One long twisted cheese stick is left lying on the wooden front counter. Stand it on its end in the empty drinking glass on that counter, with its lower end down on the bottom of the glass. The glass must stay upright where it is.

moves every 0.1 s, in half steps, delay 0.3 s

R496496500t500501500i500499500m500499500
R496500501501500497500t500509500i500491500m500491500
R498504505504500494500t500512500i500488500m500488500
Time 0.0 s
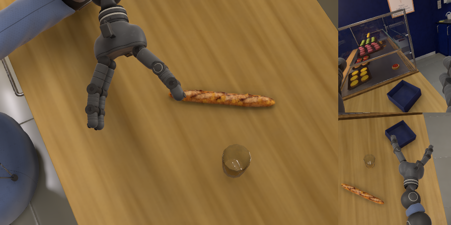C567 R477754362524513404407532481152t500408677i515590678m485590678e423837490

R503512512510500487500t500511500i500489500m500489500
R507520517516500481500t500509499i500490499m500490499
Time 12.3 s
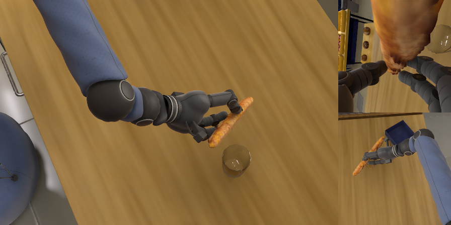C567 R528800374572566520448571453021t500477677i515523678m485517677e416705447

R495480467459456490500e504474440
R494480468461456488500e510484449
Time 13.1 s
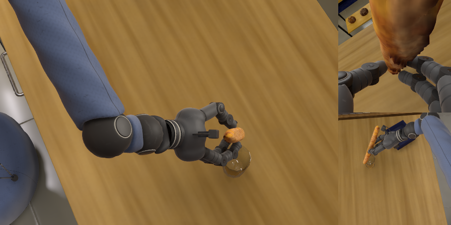C567 R527794360569568525504531405021t500477677i515523678m485517677e416697427

R494496491473470492500
R497496499481478495500
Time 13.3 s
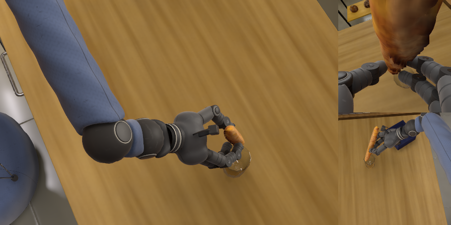C567 R527794359568569526519517403021t500477677i515523678m485517677e415694423

R498498501488486496500
Rt500506498i500493498m500498499
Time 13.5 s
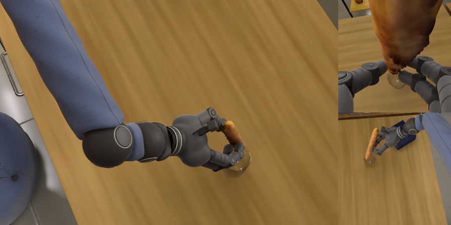C567 R527794358567569526531507405021t500477677i515523678m485517677e415694422

Rt500505499m500499500
R496494500
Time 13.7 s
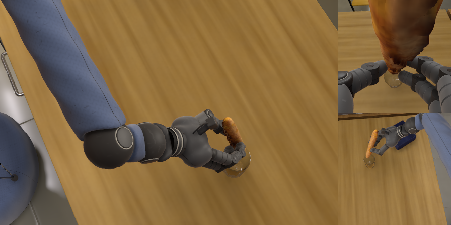C567 R527794358566570527536501407021t500477677i515523678m485517677e416695422

Rt500505498
hold
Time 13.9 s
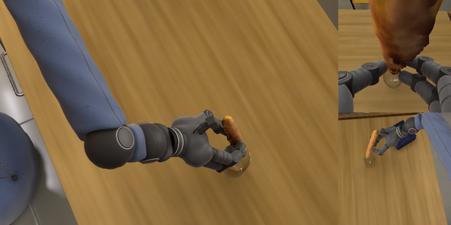C567 R527794358566570527537501407021t500477677i515523678m485517677e416695422

R493502499
R488512496499498498500
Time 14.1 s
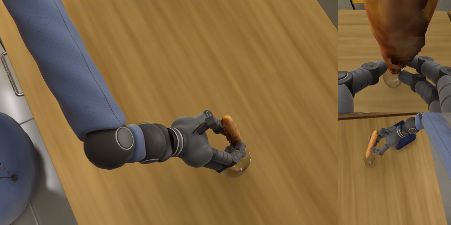C567 R527794358566570527536501407021t500477677i515523678m485517677e416695422

R485530495
R488550496
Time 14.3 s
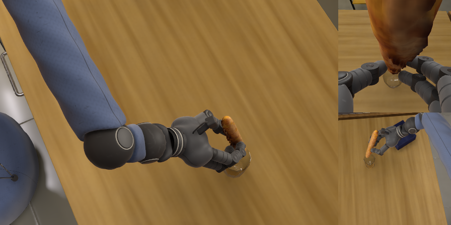C567 R527794358566570527536501407021t500477677i515523678m485517677e416695422

R493564499498498501500e538528487
R498570501e541532484
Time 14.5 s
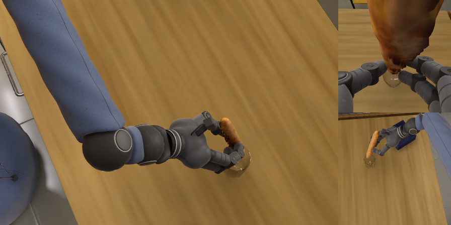C567 R526796357567569527537500407021t500476677i515523678m485517677e416695422

R501566502499498498500e540532486
R500558504e539534489
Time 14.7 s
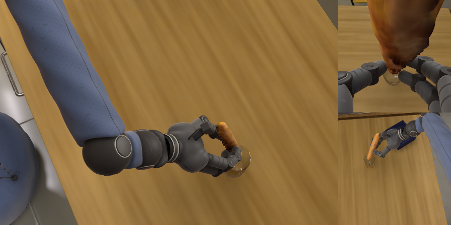C567 R525805357566570527538500407021t500476677i515523678m485517677e421698421

R499544503e531528492
R499532503e527524491
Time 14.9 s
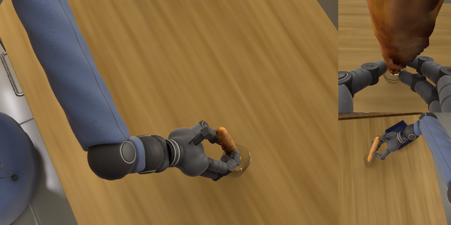C567 R525812357566570527538500408021t500476677i515523678m485517677e424701420

R498520501e520518492
R497516499e519516493
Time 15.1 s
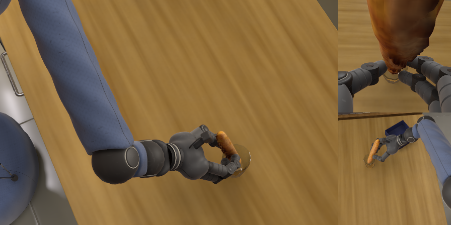C567 R526816358567569528539500408021t500476677i515523678m485517677e425702419

R497510499e515514494
R498504501e511510496
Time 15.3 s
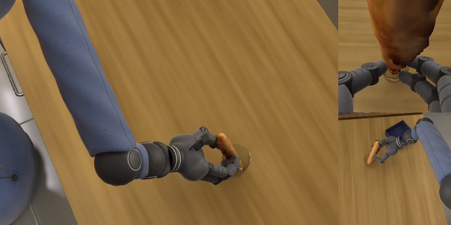C567 R526820358567569528539500408021t500476677i515523678m485517677e428705419

hold
hold
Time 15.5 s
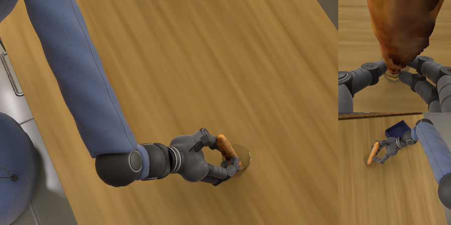C567 R526822358567569528538500408021t500476677i515523678m485517677e429706419

hold
hold
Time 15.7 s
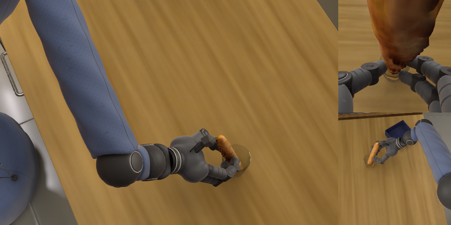C567 R526822358567569527538500408021t500476677i515523678m485517677e429706419

Rt500503499i500497499
R497498499t500499500i500499500m500499500
Rt500498500i500501500m500502500
Rt500497500i500503500m500503500
R496496501t500497500i500504500m500505500
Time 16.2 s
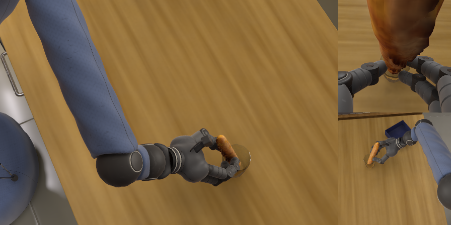C567 R526822358567569527538500408022t500476677i515524678m485517677e429706419

Rt500493500i500508500m500511501
Rt500485500i500515500m500519501
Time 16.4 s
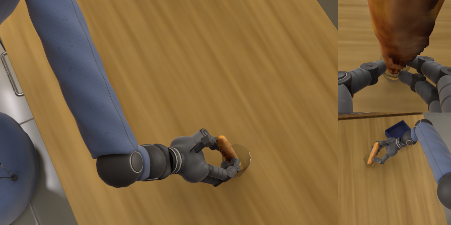C567 R526822358567569528539500408024t500475677i515524679m485517677e429706418

Rt500480500i500519500m500524501
Ri500514499
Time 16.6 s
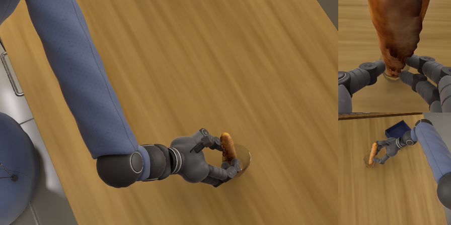C567 R526822358567569528539500408029t500472677i515527679m485521677e429706419

Rt500492500
hold
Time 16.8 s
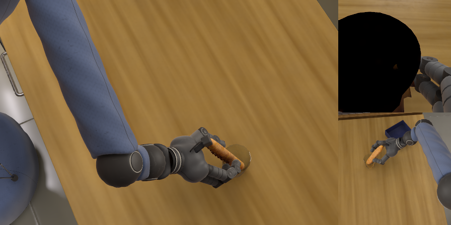C567 R526822358567569528539500408041t500467677i515532679m485528678e429706419

Ri500501500
hold
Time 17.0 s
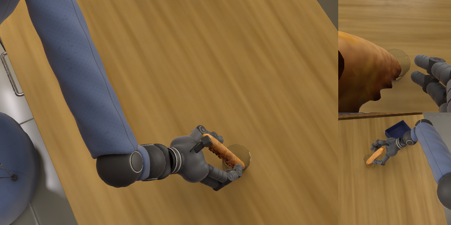C567 R526822358567569528539500408066t500455677i515544679m485542678e429706419

hold
R493496499
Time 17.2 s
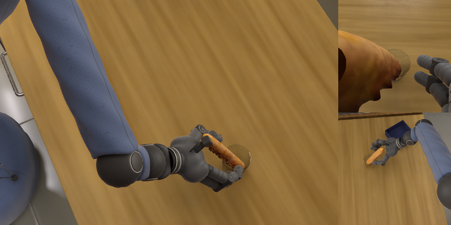C567 R526822358567569528539500408071t500452677i515546678m485546678e429706419

R490494497
R483490494
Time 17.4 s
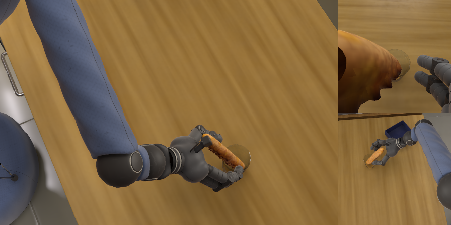C567 R526822358567569528539500408071t500452677i515546678m485546678e429706419

R475488491
R460484486
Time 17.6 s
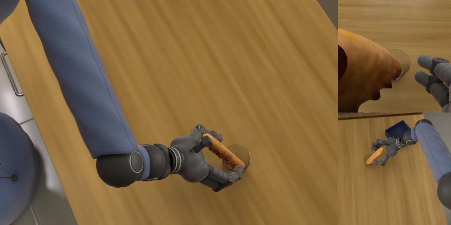C567 R526822358567569528538500408071t500452677i515546678m485546678e429706418

R447482480e479470470
R431476474e466458460
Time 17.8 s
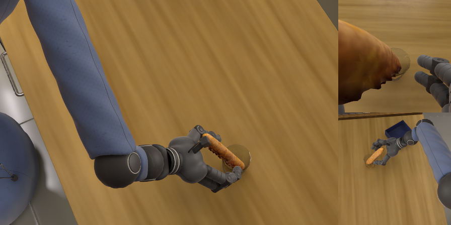C567 R525822357567569528538500408071t500452677i515546678m485546678e428705418

R418470468e464458458
R416470467498498501500e459456458
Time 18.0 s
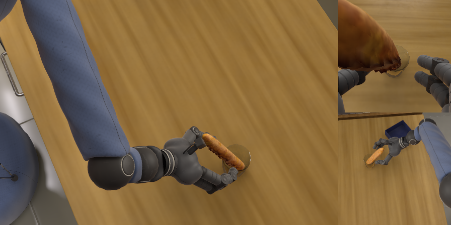C567 R520820355567569527538499408071t500452677i515546678m485546678e425701416

R429474473e465464460
R447482480
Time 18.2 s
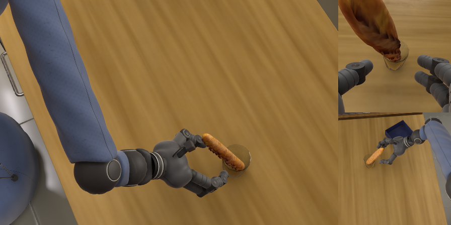C567 R513818352567569527538499408071t500452677i515546678m485546678e421696412

R467488487
R485492495
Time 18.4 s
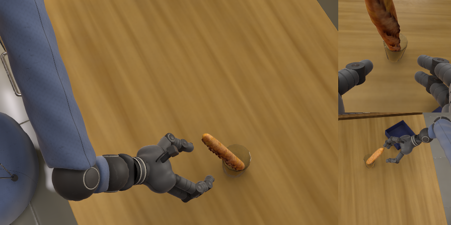C567 R504815349567569527539499408071t500452677i515546678m485546678e416691408

R493496499
hold
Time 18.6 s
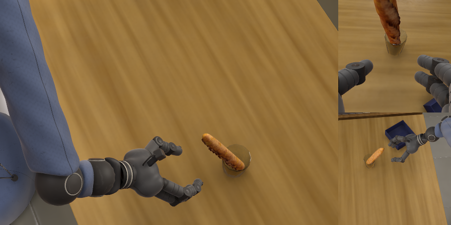C567 R500814347567569527539499408071t500452677i515546678m485546678e414691408

hold
hold
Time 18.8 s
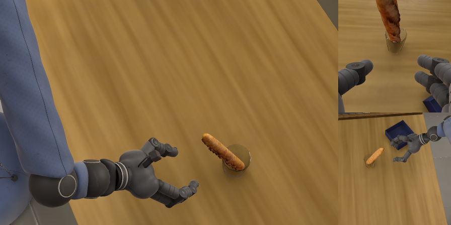C567 R499814347567569527539499408071t500452677i515546678m485546678e414690407

hold
R498496501
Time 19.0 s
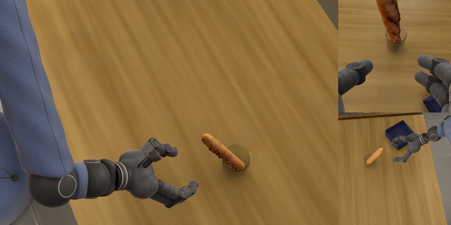C567 R498814346567569527539499408071t500452677i515546678m485546678e414690407

hold
hold
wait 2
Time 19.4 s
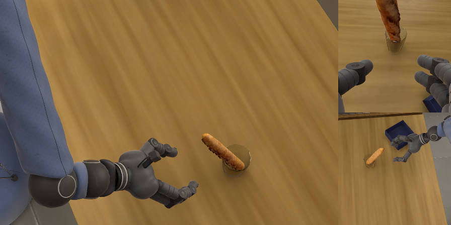C567 R498814346566569527539499408071t500452677i515546678m485546678e414690407

hold
hold
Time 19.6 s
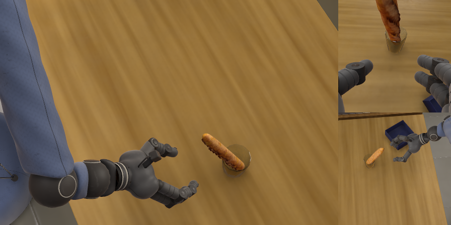C567 R498814346566570527539499408071t500452677i515546678m485546678e414690407

hold
hold
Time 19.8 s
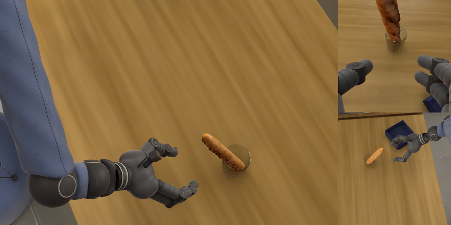C567 R498814346566570527539499408071t500452677i515546678m485546678e414690407

hold
hold
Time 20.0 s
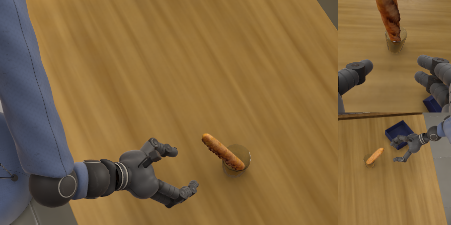C567 R498814346566570527539499408071t500452677i515546678m485546678e414690407

hold
hold
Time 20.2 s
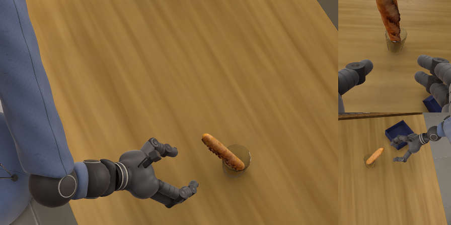C567 R498814346566570527539499408071t500452677i515546678m485546678e414690407

done
